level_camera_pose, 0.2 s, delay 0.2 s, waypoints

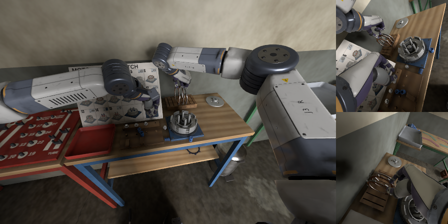R 64 310 577, -9 93 36, 98 2 19, 5, tips 15 32 125, 16 60 125, 6 44 75, -10 40 66, -22 39 60. L -64 327 372, 0 100 1, -53 1 -85, 2, tips 15 -34 125, 16 -59 125, 7 -44 75, -10 -40 66, -21 -39 60. Base. Camera 1305, 0 65 76, 100 0 0
R516577394491593536598502519005t500500500i500500500m500500500r500500500l500500500 L484582343500600501447501415002t500500500i500500500m500500500r500500500l500500500 B500500500

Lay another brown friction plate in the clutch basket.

R516578394490593536598503519005r500499500l501500500 Ll500500501 B499500500
